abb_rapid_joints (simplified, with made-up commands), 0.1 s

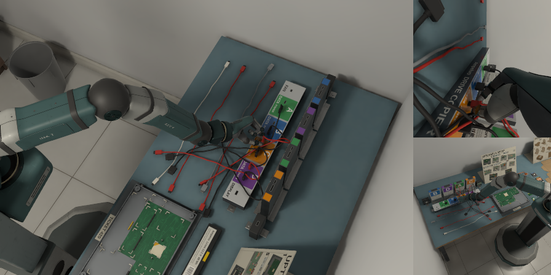R joints 51 76 77 -35 -58, 496 -578 58, -5 -75 -66, 99 -15 9, 1, tips 12 36 123, 16 58 125, 7 45 62. Torso joints 769. Base. Camera -152 -756 1431, 39 23 -89, 37 -93 -7
MoveAbsJ [51.4,76.2,76.7,-34.6,-58.0], v10, fine, tool0;
g_MoveTo 0.5;
Set_thumb [11.8,36.0,123.2];
Set_index [15.8,57.9,125.5];
Set_middle [6.8,45.3,62.4];
Set_torso [768.5];
Set_base [0.0,0.0,0.0];

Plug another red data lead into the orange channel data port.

MoveAbsJ [51.2,76.1,76.5,-33.9,-58.2], v30, fine, tool0;
g_MoveTo 0.3;
Set_thumb [19.5,61.4,112.0];
Set_index [22.0,30.1,112.1];
Set_middle [6.7,45.3,62.4];
Set_base [0.2,0.0,0.0];
